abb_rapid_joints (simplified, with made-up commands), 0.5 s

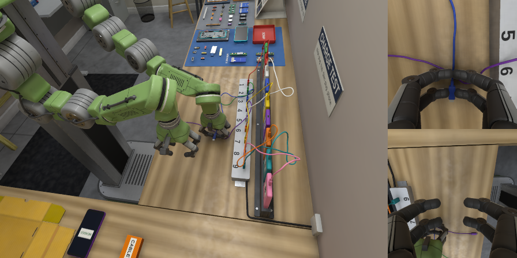R joints 6 -9 89 37 111 158 -75, 516 -247 156, 0 0 -100, -100 0 0, 36, tips 18 -26 130, 18 26 130, -18 26 130, -18 -26 130. L joints -30 44 20 25 136 112 -14, 601 -65 15, 3 13 -99, 99 -13 1, 0, tips 18 6 131, 18 -6 131, -18 -12 129, -18 11 129. Torso joints 679. Base. Camera 712 -602 756, -22 58 -78, 97 18 -14
T_ROB_R: MoveAbsJ [6.4,-8.9,88.6,37.1,111.2,158.2,-75.3], v10, fine, tool0;
T_ROB_R: g_MoveTo 36.1;
T_ROB_R: Set_thumb [18.2,-26.0,130.5];
T_ROB_R: Set_index [18.4,26.1,130.4];
T_ROB_R: Set_middle [-18.4,26.0,130.2];
T_ROB_R: Set_ring [-18.4,-25.8,130.4];
T_ROB_L: MoveAbsJ [-30.0,44.4,20.2,24.8,136.0,111.7,-14.0], v10, fine, tool0;
T_ROB_L: g_MoveTo 0.0;
T_ROB_L: Set_thumb [18.1,6.0,130.9];
T_ROB_L: Set_index [18.4,-5.6,130.8];
T_ROB_L: Set_middle [-18.4,-12.0,129.1];
T_ROB_L: Set_ring [-18.4,11.4,129.4];
Set_torso [678.7];
Set_base [0.0,0.0,0.0];

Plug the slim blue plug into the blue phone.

T_ROB_R: MoveAbsJ [6.4,-8.9,88.5,37.2,111.2,158.1,-75.2], v10, fine, tool0;
T_ROB_R: g_MoveTo 36.7;
T_ROB_R: Set_thumb [18.2,-26.5,130.7];
T_ROB_R: Set_index [18.4,26.5,130.3];
T_ROB_R: Set_middle [-18.4,26.2,130.7];
T_ROB_R: Set_ring [-18.4,-25.7,131.0];
T_ROB_L: MoveAbsJ [-29.6,20.6,46.1,39.3,127.0,113.9,-38.7], v300, fine, tool0;
T_ROB_L: g_MoveTo 0.1;
T_ROB_L: Set_thumb [18.2,-16.0,110.3];
T_ROB_L: Set_index [18.4,26.3,99.8];
T_ROB_L: Set_middle [-18.4,19.0,103.2];
T_ROB_L: Set_ring [-18.4,-19.1,103.3];
Set_base [0.0,0.2,0.0];
